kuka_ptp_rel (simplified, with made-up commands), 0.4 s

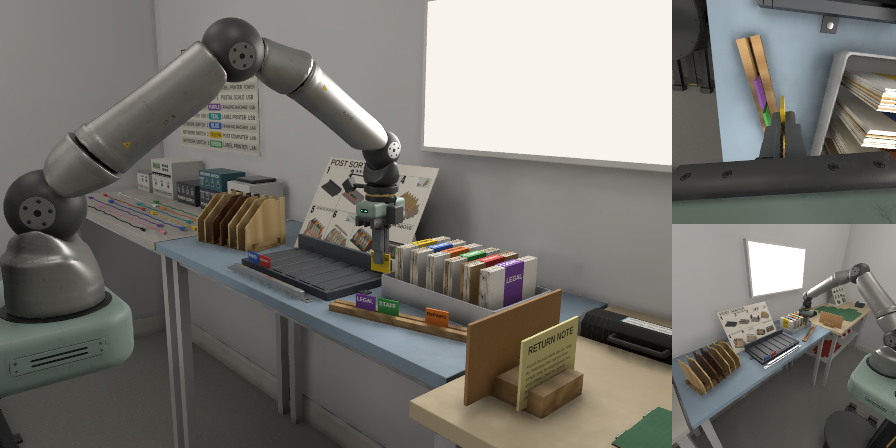R joints 24 46 21 82 -18 55 -102, 633 -119 919, 0 0 -100, 98 22 0, 3. Torso joints 527. Base. Camera -142 -975 1238, 60 77 -21, 79 -61 0

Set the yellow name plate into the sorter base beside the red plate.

PTP_REL {A1 -8.73, A2 -3.35, A3 -0.41, A4 6.28, A5 0.60, A6 -3.07, A7 12.84}
GRIP(0.0)
